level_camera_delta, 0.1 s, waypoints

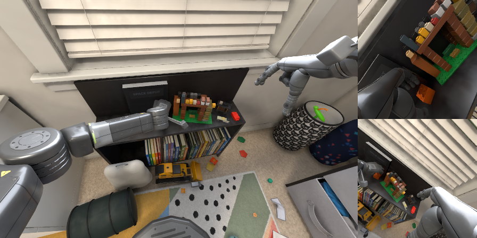R 274 247 280, 0 100 0, -22 0 98, 96, tips 15 -12 123, 23 106 124, 6 106 125, -10 41 66, -21 39 60. L -42 558 439, -17 95 26, -22 21 -95, 60, tips 14 -10 124, 21 -84 125, 4 -85 125, -12 -85 122, -28 -87 109. Camera 627, 6 80 60, 100 -7 0

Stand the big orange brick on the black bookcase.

R501500500500500500500t500500500i500500500m500500500r500500500l500500500 L500503498510530511501t500500500i500500500m500500499r500500500l500500500
